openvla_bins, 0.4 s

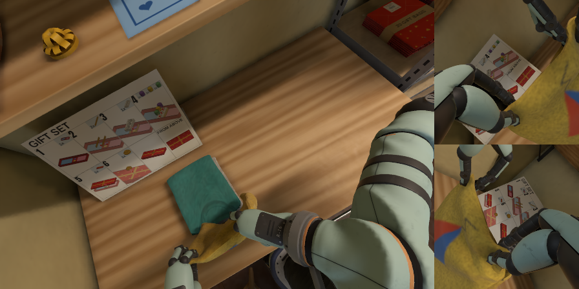R 54 146 362, -5 27 96, -94 -33 5, 1, tips 19 31 105, 18 46 107, 7 43 103. L -44 212 355, 9 13 99, 36 92 -15, 2, tips 8 -31 104, 18 -44 105, 4 -47 106. Base. Camera 655, -17 -35 -92

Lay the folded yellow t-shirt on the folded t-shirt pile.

111 141 139 129 132 136 0 128 128 128 128 128 128 128 128 128 108 138 142 129 131 136 0 128 128 128 128 128 128 128 128 128 128 128 128
